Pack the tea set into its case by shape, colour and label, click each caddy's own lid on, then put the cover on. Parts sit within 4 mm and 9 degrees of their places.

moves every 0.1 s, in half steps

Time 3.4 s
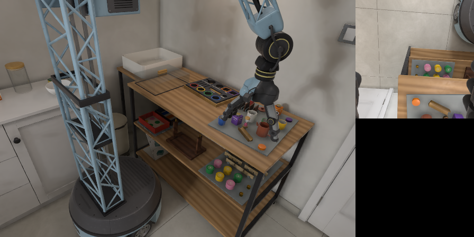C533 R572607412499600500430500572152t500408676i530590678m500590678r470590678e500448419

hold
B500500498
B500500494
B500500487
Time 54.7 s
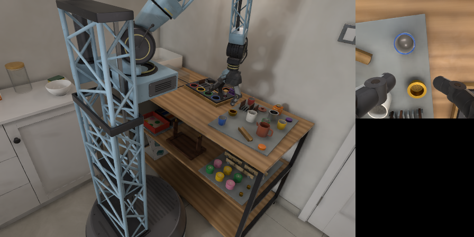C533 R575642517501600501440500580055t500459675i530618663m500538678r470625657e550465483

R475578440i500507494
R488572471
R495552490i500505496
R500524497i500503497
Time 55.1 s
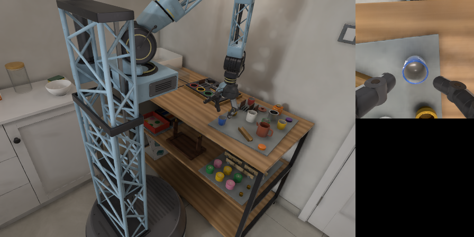C533 R572656509499600500439499579055t500459675i530624658m500538678r470625657e557474490

Ri500501499
R500498500
hold
hold
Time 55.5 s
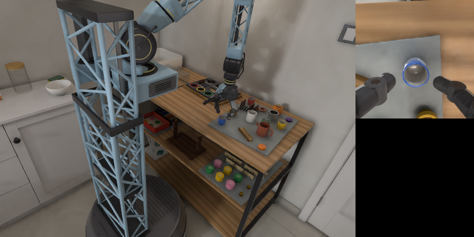C533 R572657509500600500439500579055t500459675i530625657m500538678r470625657e557474491

hold
R500516503
R499532504
R499540504
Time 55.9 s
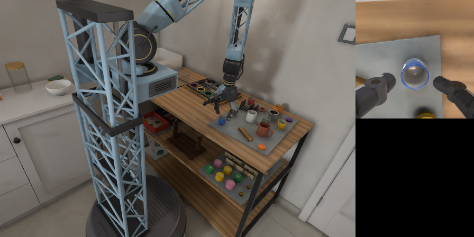C533 R572660509499600500439500579055t500459675i530625657m500538678r470625657e558477494

R500534500
R500520500
R500508500
hold
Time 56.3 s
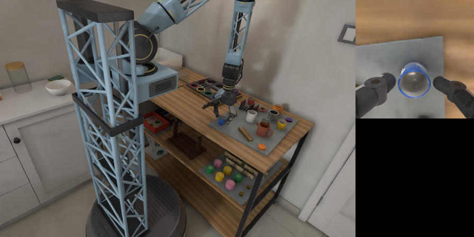C533 R572664509499600500439500579055t500459675i530625657m500538678r470625657e560481498

hold
hold
R500498500t500503500m500497500
R500496497t500506500m500493500
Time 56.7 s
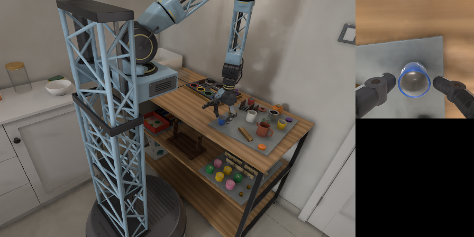C533 R572664509500600500439500579053t500461675i530625657m500537678r470625657e560481498

Rt500509500m500490500
Rt500504500m500495500
Rt500500501m500500501
Rt500502500i500499501m500495499r500499501
Rt500506499i500495504m500489497r500496504
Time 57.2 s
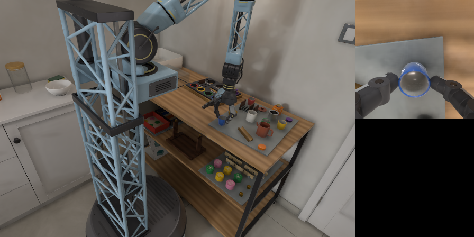C533 R572664509500600500439500579044t500464676i530625657m500532678r470625657e560480498

Rt500510497i500493506m500485495r500491507
Ri500493506r500491507
R500496503t500511497i500492506m500486496r500492506
R499476510t500510498i500492506r500492506
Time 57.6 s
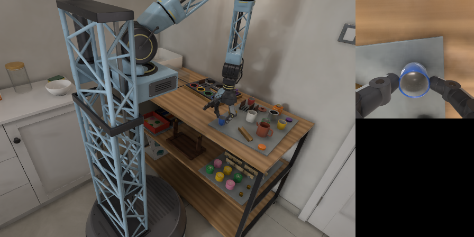C533 R572664509500600500439500579041t500466675i530616664m500530678r470615665e560480498

R500456524i500492506m500485496r500492505
R502446559i500492505r500492505
R505454596i500493504r500492505
R504472625r500492505
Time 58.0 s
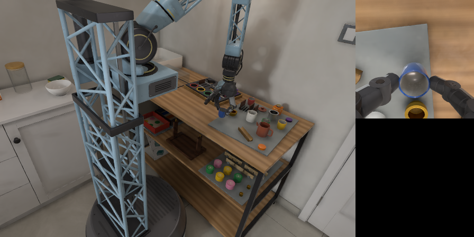C533 R572655520500600500439500579041t500466676i530606671m500530678r470605671e555474496

R503488634i500495503
R503498634i500494503
R503500634
R505500633
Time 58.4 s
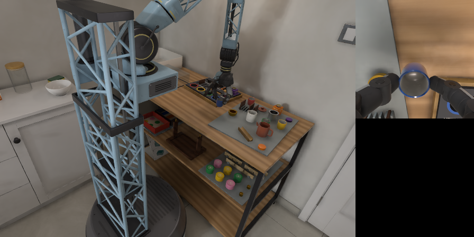C533 R573653546500600499439500579041t500466676i530600674m500530678r470599675e553477507

R505498633i500496502
R504502622
R501504609
R502512578
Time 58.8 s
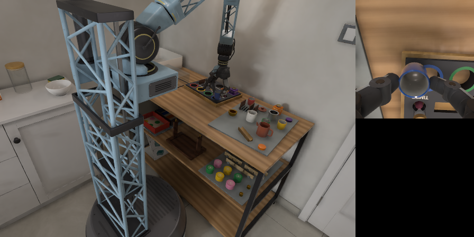C533 R573654571500600499439501579041t500466676i530596676m500530678r470599675e552484519

R502518549
R500516521
R501506508
hold
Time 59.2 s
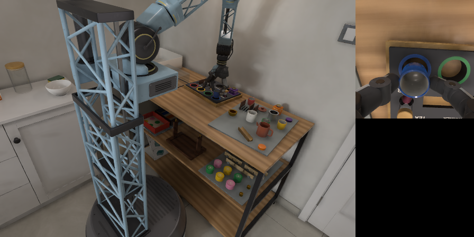C533 R573656578500600499439500579041t500466676i530596676m500530678r470599675e553488523

hold
hold
R500504500
R497510500
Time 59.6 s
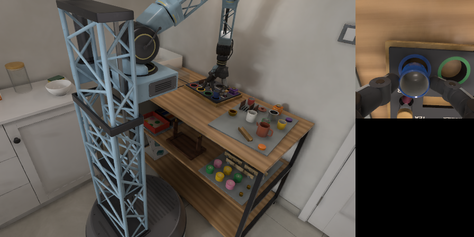C533 R573657578500600500439500579041t500466676i530596676m500530678r470599675e553488523

R497524500498500499500
R500536500e508526518
R500538500
R501530498
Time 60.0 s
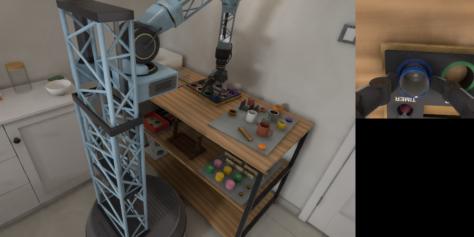C533 R573664578500600499439501579041t500466676i530596676m500530678r470599675e554492526

hold
R500504500
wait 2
R500500500
hold
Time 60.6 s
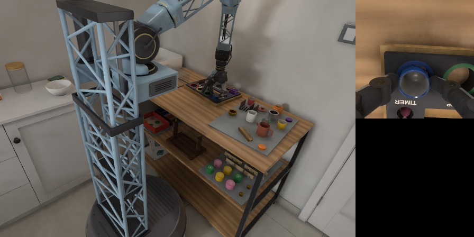C533 R573664578501600499439501579041t500466676i530595676m500530678r470599675e554494527

hold
hold
R500500500
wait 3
Ri500499500m500487497
Rt500505499m500493499
Rt500499500i500501500m500499500
R500502500i500501500m500500499
Rt500499500m500501500
Rt500499500
Rt500498500m500501500
Rt500496500m500504500
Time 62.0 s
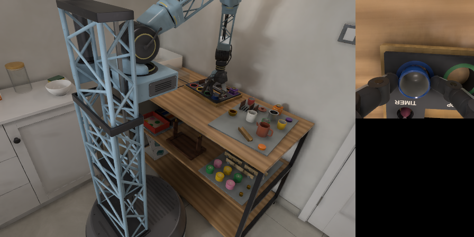C533 R573665578501600499439501579045t500464676i530596676m500532678r470599675e554494527

Rm500503500
Rt500498500i500510494m500503500r500509494
Ri500513493m500502500r500511493
R502482501500502500500r500510494
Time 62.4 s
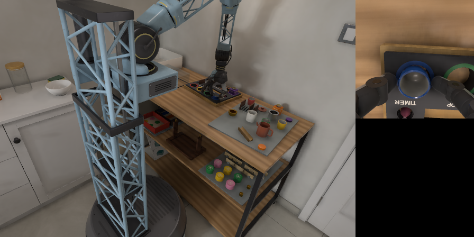C533 R573665578501600499439501579051t500461676i530604672m500536678r470606671e554494527

R506456500i500512493r500511493
R524424497500510500500i500511492r500510493
R549404492500522500500i500510492m500501500r500510492
R584406488502534501500i500509493r500508493
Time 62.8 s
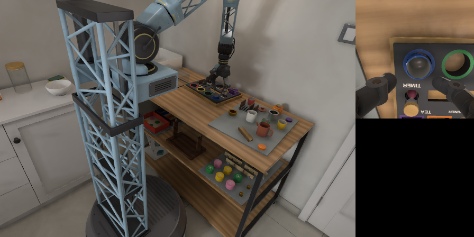C533 R578652577501600499445501583052t500461676i530617663m500536678r470618663e553486521

R608428484502540501500i500507494r500506495
R628458480500544503500
R635480481500546500500
R639498479500546500500i500501499
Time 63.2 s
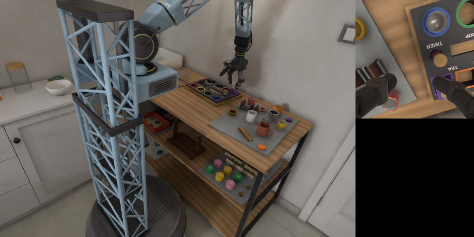C533 R601641575500600500472500596052t500461676i530624658m500537678r470624657e558486512

R636510479500544500500
R623528482500540500500
R604550486501534498500r500500499
R569564490501522498500
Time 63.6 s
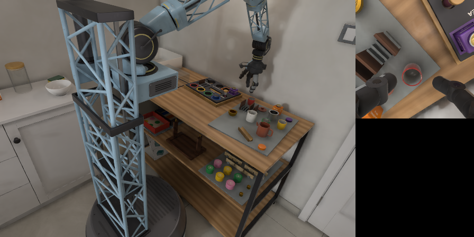C533 R626646571499600500500500600052t500461676i530624657m500537678r470624658e567499511

R536562494501510498500r500501499
R510542498
R500518500
R499504502500500497500
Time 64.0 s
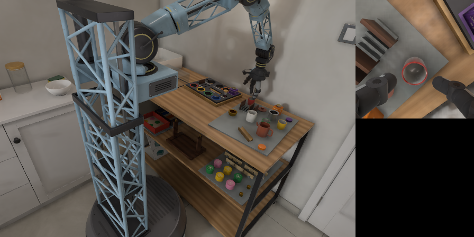C533 R631655571499600500504500600052t500461676i530624657m500537678r470625657e570507512

hold
hold
R501520498
R504538498
